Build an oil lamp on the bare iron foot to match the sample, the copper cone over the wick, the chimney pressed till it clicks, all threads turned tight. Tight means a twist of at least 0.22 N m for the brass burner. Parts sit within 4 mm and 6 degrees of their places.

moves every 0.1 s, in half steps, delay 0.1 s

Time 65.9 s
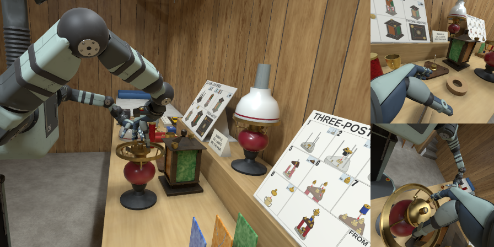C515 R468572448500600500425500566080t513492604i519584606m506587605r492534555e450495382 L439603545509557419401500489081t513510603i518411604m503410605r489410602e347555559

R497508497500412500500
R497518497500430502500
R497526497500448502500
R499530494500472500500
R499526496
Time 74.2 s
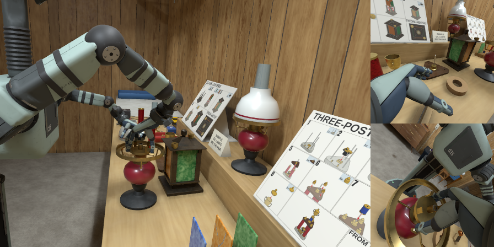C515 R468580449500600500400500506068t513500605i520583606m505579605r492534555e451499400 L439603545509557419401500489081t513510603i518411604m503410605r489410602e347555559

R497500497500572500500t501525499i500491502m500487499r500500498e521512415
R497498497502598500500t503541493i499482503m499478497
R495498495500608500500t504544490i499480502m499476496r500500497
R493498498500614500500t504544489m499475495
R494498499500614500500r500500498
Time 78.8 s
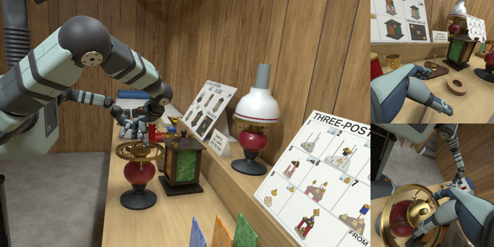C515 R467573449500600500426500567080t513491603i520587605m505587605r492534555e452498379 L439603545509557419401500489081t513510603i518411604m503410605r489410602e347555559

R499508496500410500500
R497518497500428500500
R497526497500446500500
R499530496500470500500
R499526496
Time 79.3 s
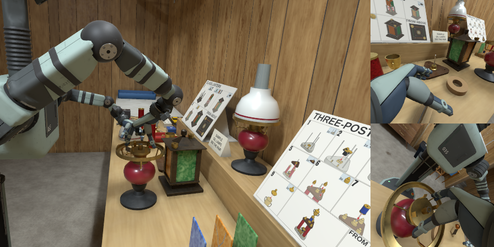C515 R467577449500600500400500508080t513491603i520587605m505587605r492534555e451498399 L439603545509557419401500489081t513510603i518411604m503410605r489410602e347555559

R499516496
R497504497500500500500
hold
hold
R498500499t500501501i500499500m500499500
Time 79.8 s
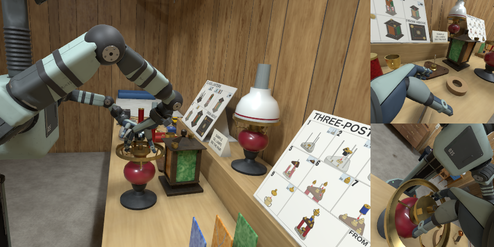C515 R467580449500600500400500506080t513491603i520587605m505587605r492534555e451499400 L439603545509557419401500489081t513510603i518411604m503410605r489410602e347555559

R500502498t500504501i500495500m500495500
hold
Ri500495500m500495500
Ri500495500m500495500
Ri500494500m500495500
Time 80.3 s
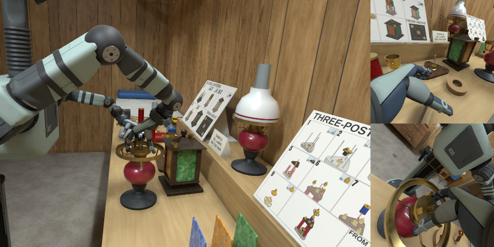C515 R468580449500600500400500506073t513495604i520581605m505582605r492534555e451499400 L439603545509557419401500489081t513510603i518411604m503410605r489410602e347555559

Rt500497500i500495500m500495500
R497498497500506500500i500499500m500499500
R497500497500538500500t500508502i499494501m500495500r500500499
R500500498500572500500t500526503i499487501m500488499r500500498
R499498496500598500500t501543499i498479500m499480497e520518388
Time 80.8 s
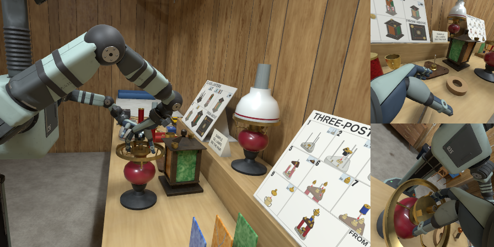C515 R467580449500600500403500524067t513497605i520576606m505577605r492534555e453500392 L439603545509557418401500489081t513510603i518411604m503410605r489410602e347555559

R499498494500610500500t502543496i498477498m499479496r500500498
R497498495500614500500t503543495i498475497m500478495r500500498
R495498497500614500500m500477495r500500498
R496498499500614498500t504541495r500500498
R498498499500614498500r500500498
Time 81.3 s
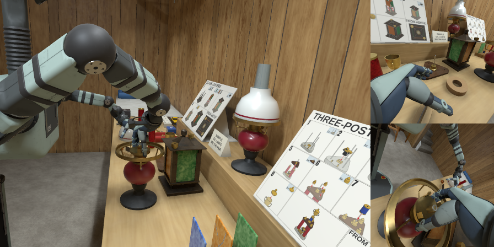C515 R467580448499600500466500594062t512501606i520576606m505576605r492534552e452502365 L439603545509557419401500489081t513510603i518411604m503410605r489410602e347555559

R497498497500614500500e476478487
R495498497500614500500r500500498
R495498497498610499500
R495498497498602499500e470438598
R497498497498600500500r500501499
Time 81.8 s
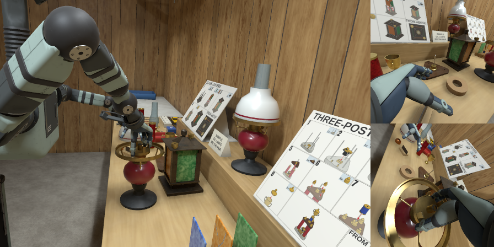C515 R467580449500600500562500578062t512501606i520576606m504576605r492534549e445492373 L439603545509557419401500489081t513510603i518411604m503410605r489410602e347555559

R497500497498600500500
R497500497496598501500
R497498497496594501500r499501499
R497498497498574500500e471500591
R497498497498540500500
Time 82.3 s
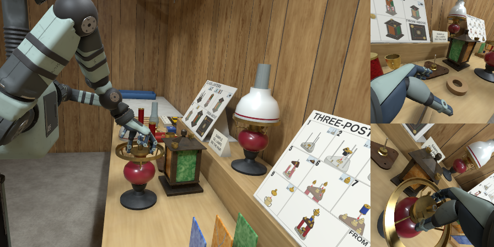C515 R467580449501600501600499504062t513501606i520576606m504576605r491535548e434484404 L439603545509557419401500489081t513510603i518411604m503410605r489410602e347555559

hold
hold
hold
Rt501523501i499486500m500488499
R498496499t500502500i500499500m500499500
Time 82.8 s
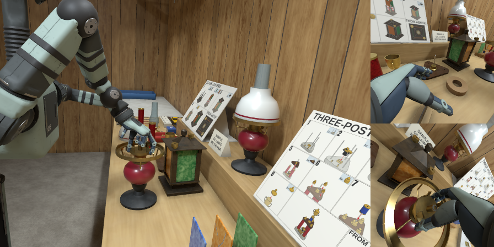C515 R467580449501600500600499494062t513501606i520576606m504576605r491536547e433484406 L439603545509557419401500489081t513510603i518411604m503410605r489410602e347555559

Rt500499500i500501500m500501500
hold
Ri500501500m500501500
Rt500501500
R498490499t500498499i500504500m500504500
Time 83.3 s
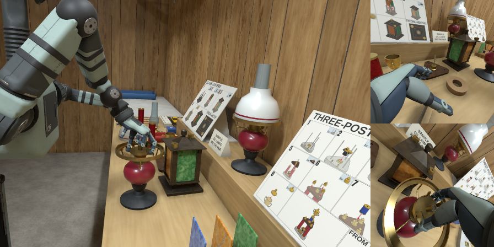C515 R467580449500600500600500494067t513499606i520579605m504578605r491536547e433484405 L439603545509557419401500489081t513510603i518411604m503410605r489410602e347555559

R498482499500498500500t500494499i500509500m500509500r500499504
R497474497500490500500t500492498m501509500r501498505
R499472496500476500500i500504500m501505500r501498505
R499474496500448500500r500499504
R497480497500424500500r500500503
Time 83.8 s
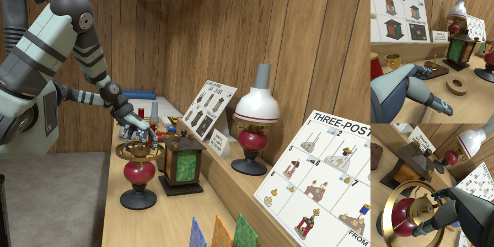C515 R467575449500600500600500507080t513492604i520588605m505587605r492533552e433481396 L439603545509557419401500489081t513510603i518411604m503410605r489410602e347555559

R497488497502406501500t499500500
R497494497502396501500
R500498498502390500500r500500501e552566374
R500498500502390500500
R500500498500388500500
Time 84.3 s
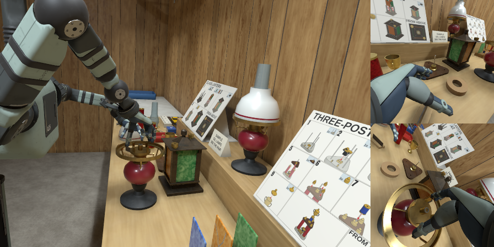C515 R467573449499600500558500582080t512491604i520586605m505587605r492534555e444493365 L439603545509557419401500489081t513510603i518411604m503410605r489410602e347555559

R498498499500384498500
R498498499501384498500
R500500498502384500500
R500502498500384500500
R500500498500384500500
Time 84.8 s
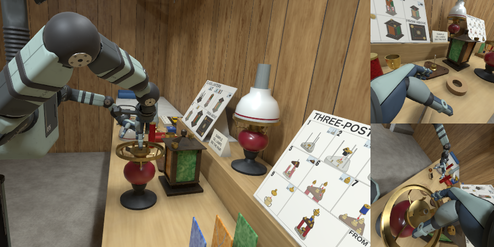C515 R467573449500600500460500592080t512491604i520586605m505587605r492534555e451499369 L439603545509557419401500489081t513510603i518411604m503410605r489410602e347555559

R500500498500384502500
R497500497500386502500
R497502497500394500500
R497506497500406500500
R497516495500424500500
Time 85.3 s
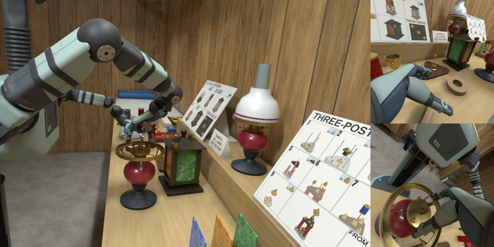C515 R467573449500600500401500515080t512491604i520586605m505587605r492534555e450497398 L439603545509557419401500489081t513510603i518411604m503410605r489410602e347555559

R497526495500444500500
R499528496500468500500
R499526496
R499518496
R497508497
